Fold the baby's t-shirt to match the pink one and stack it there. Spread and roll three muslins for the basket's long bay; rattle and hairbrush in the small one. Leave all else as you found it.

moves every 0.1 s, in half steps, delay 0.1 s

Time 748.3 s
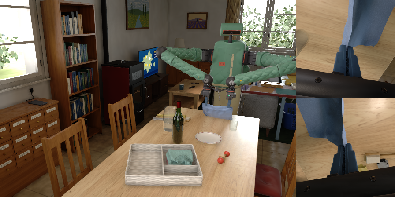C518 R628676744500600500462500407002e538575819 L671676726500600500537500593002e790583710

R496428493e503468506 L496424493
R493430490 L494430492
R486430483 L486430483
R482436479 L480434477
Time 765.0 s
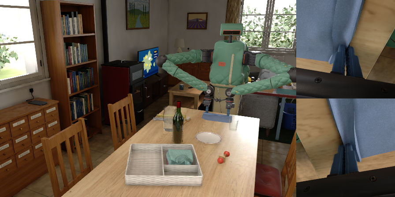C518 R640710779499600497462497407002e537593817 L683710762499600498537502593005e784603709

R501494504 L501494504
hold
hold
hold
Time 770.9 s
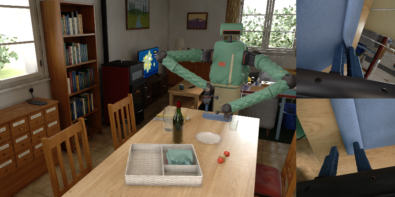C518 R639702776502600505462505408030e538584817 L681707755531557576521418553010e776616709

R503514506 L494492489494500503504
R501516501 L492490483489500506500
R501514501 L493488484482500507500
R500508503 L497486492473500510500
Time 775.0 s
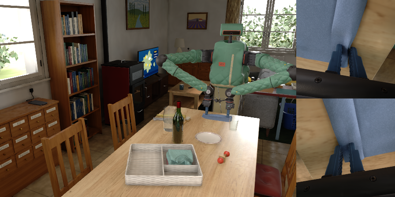C518 R638710775499600497462497407014e538592817 L682710758499600497537503593015e783599708

L500502497
R499500499500500500497 L499502496500500500495
R497502497 L499502496
R499502496500500500495 L499502496500500500495
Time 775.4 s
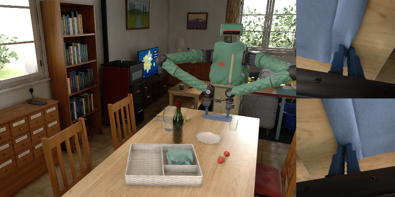C518 R638710774499600497462497407006e538592816 L681710757498600498537503593009e783599708

R499502496 L499502496500500500495
R499502499 L500502497
hold
R499500501 L501500499
R500494503 L501494501499500499490
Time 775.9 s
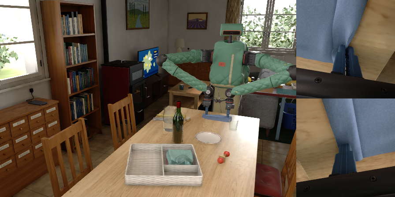C518 R638710773499600497462497407000e538592816 L681710756498600498537503593004e783599708

R503490506 L503490506
hold
hold
R501496504
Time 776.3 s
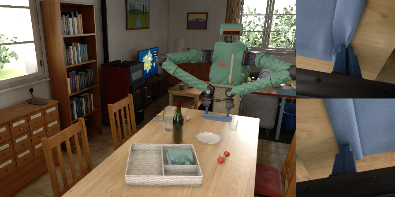C518 R638709773499600497462497407000e538591817 L681709757499600497537503593003e783598708

hold
R500496503500500500513 L500496503
R501490504 L501490501503500500500
R506482506500500500526 L500484500
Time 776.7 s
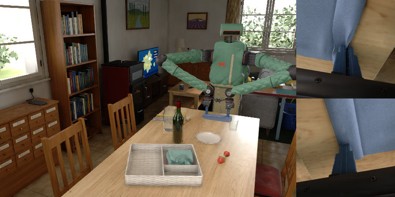C518 R638709774499600497462497407000e538591817 L681709757499600497537503593003e783598708

R508480508 L500480500503500500500
R507480507499500501503 L500480500503500497500
R507486504 L500476500
R508494500497500500504 L497472500
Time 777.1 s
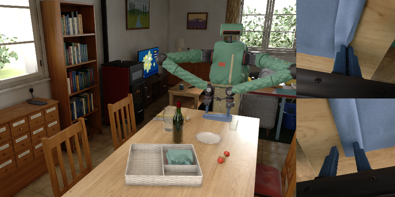C518 R639705775498600497462496407029e538589817 L681705756500600500537500593003e784596708

R507500499 L500470500
R507502499 L500472500e501480499
R506512500 L500482500
R504524501
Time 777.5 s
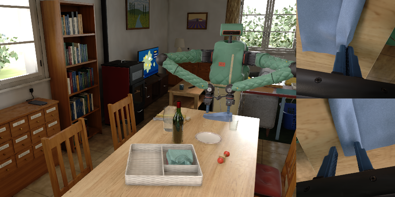C518 R640705774498600496462495408033e538589816 L681700756500600500537500593003e785592708

R503524503e508516489
R500514500499500501495 L500498503
R499506499
R499502499500500500495
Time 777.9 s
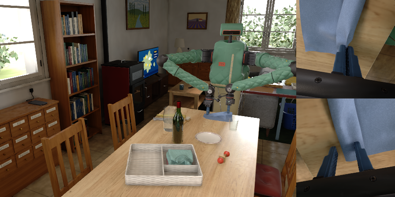C518 R641710774498600495462495408029e540592814 L681699756500600500537500593003e784591708

hold
R499500499500500500496
R500500497
R500500497500500500495
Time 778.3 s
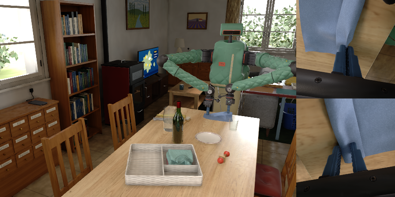C518 R641710773498600495462495408020e540592814 L681699756500600500537500593003e784591708

R499500499
R499500499500500500495
R497500497
hold
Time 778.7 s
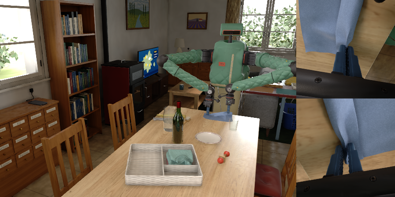C518 R640710772498600495462495408011e540592814 L681699756500600500537500593003e784591708

R499498499
hold
hold
hold
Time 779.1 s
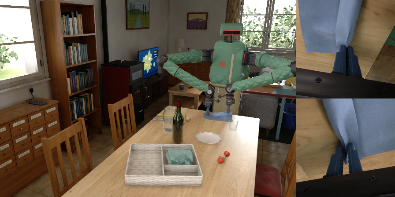C518 R640710772498600495462495408011e540592814 L681699756500600500537500593003e784591708

R501500501500500500497
R500500500500500500497
hold
R499498499499500499497
hold
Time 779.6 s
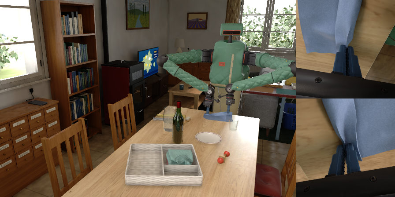C518 R640710772498600495462495408006e540592814 L681699756500600500537500593003e784591708

R499500499
hold
R500498500
R500498500
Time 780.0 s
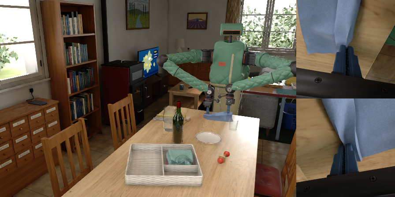C518 R640710771498600495462495408002e540592814 L681699756500600500537500593003e784591708

hold
R500494506503500500500 L501506504
R501490510 L503512508
R500488511504500499500 L506516511
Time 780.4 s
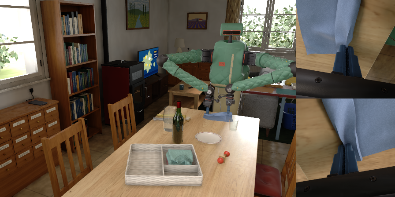C518 R640710771498600496462496408002e540592814 L681700756500600500537500593003e784592708

R500488511 L504516513
hold
R501496504
hold
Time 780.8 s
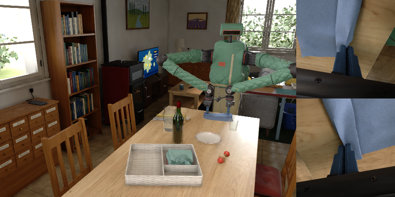C518 R640708773499600498462498407002e539591815 L682703758500600500537500593003e784594708

hold
R508492528501500499500 L508512520
R517488554504500499500 L517524542
R521490561e499504501 L520518554
R521496552503500500500e501504496 L520504551
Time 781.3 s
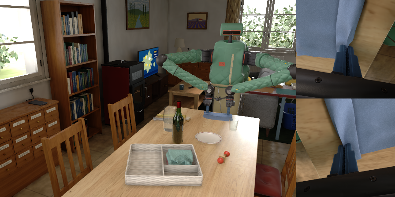C518 R641707778500600499462499407002e538591816 L683706762500600500537500593003e783597708

R511494525510500496500 L511496525508500497500
R500492503518500493500 L503490503518500493500
R494486489521500490500 L496486487523500492500
R496486487521500490500 L493488487523500492500e501486499
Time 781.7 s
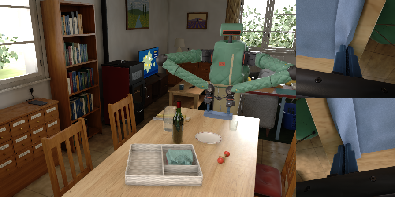C518 R644706784502600506462507408002e538590816 L686706767503600506537493593003e784598708

R496490487524500490500 L494490489525500489500
R494494489530500490500 L494492486528500489500
R493496487531500489500 L494494486530500487500
R496494484531500486500e507518487 L494494486530500487500
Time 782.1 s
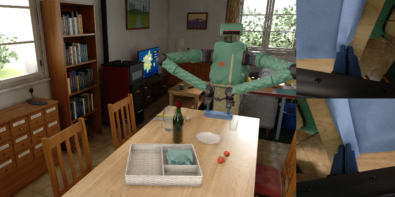C518 R642704781509596525463526411002e538590816 L684704764510596525536473589003e784597708

R494496486531500486500e513528484 L494496486531500489500
R494500486533500487500e513538484 L496500487533500487500
R496502487533500487500e513540482 L494502489533500487500
R494502489531500486500 L493502487533500487500
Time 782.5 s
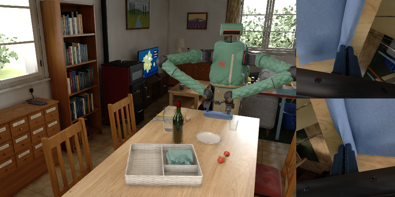C518 R641704778518588544467547418002e540595814 L683704761517588544533453582003e783600708

R494504489530500487500 L496506487530500487500e477544500
R496498487527500490500 L494500489527500490500e472530500
R497506492527500490500 L496506493527500490500
R497506492524500490500 L497506492525500489500
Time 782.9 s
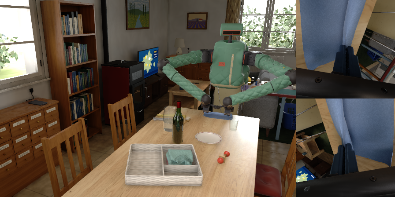C518 R640705774526572564473569433002e543602811 L682705758526572564527431567003e779607708

R494506489521500490500 L494506489521500490500
R494508489517500492500 L494508489516500493500
R497506494510500496500 L497504494510500496500
L500500500
